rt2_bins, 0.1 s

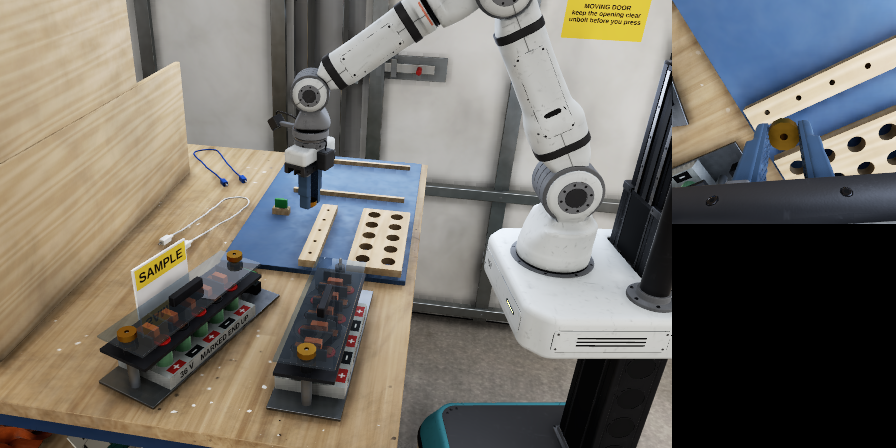R 558 -43 135, 0 -1 -100, -54 -84 1, 25. Camera 550 1066 667, -4 -88 -47, -100 3 2

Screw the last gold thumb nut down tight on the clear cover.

0 123 144 132 128 128 142 254
